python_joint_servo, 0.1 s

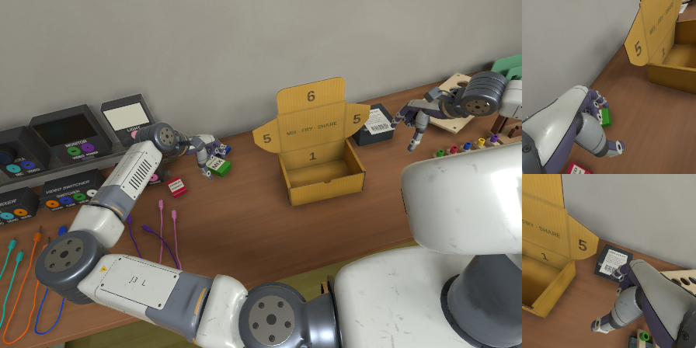R joints 100 52 -99 106 79 -47 58, 590 -134 136, -5 37 -93, 99 16 1, 59, tips 15 -3 125, 15 97 126, 6 44 74, -10 41 66, -22 40 59. L joints 96 75 -96 89 110 -54 -12, 571 397 113, -5 -19 -98, -92 40 -3, 46, tips 15 -5 124, 15 -89 125, 6 -44 75, -10 -41 66, -21 -39 59. Torso joints 589. Base. Camera -57 184 736, 68 10 -73, -1 -99 -14
right.servo_j([1.744, 0.907, -1.731, 1.846, 1.380, -0.822, 1.019])
right.gripper.move(0.059)
right.move_thumb(0.015, -0.003, 0.125)
right.move_index(0.015, 0.097, 0.126)
right.move_middle(0.006, 0.044, 0.074)
right.move_ring(-0.010, 0.041, 0.066)
right.move_little(-0.022, 0.040, 0.059)
left.servo_j([1.677, 1.310, -1.677, 1.559, 1.919, -0.936, -0.201])
left.gripper.move(0.046)
left.move_thumb(0.015, -0.005, 0.124)
left.move_index(0.015, -0.089, 0.125)
left.move_middle(0.006, -0.044, 0.075)
left.move_ring(-0.010, -0.041, 0.066)
left.move_little(-0.021, -0.039, 0.059)
torso.move(0.589)
base.move(0.000, 0.000, 0.000)

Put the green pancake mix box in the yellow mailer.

right.servo_j([1.745, 0.909, -1.730, 1.846, 1.384, -0.823, 1.016])
right.gripper.move(0.058)
right.move_middle(0.006, 0.044, 0.073)
right.move_ring(-0.010, 0.041, 0.067)
right.move_little(-0.021, 0.040, 0.059)
left.servo_j([1.658, 1.150, -1.698, 1.283, 2.024, -0.979, -0.454])
left.move_middle(0.006, -0.044, 0.074)
left.move_ring(-0.010, -0.041, 0.067)
left.move_little(-0.021, -0.040, 0.059)
